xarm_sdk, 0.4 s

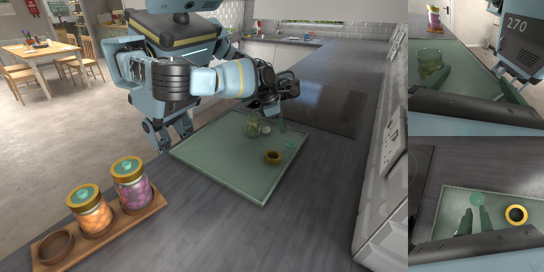R 581 -13 989, 46 21 -86, 38 -92 -2, 17. L 391 82 989, -58 -77 -27, -80 60 1, 110. Base. Camera 742 -659 1381, -53 63 -57, 78 63 -2
right.set_servo_cartesian([580.5, -13.4, 988.7, -178.7, -30.4, 21.8])
right.set_gripper_position(131)
left.set_servo_cartesian([391.4, 82.4, 988.8, 178.9, -74.4, -125.5])
left.set_gripper_position(850)
base.move(0.0, 0.0, 0.0)

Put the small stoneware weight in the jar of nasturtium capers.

right.set_servo_cartesian([590.4, -13.2, 979.7, -178.3, -32.4, 22.1])
left.set_servo_cartesian([391.2, 82.5, 989.0, 178.9, -74.5, -125.6])
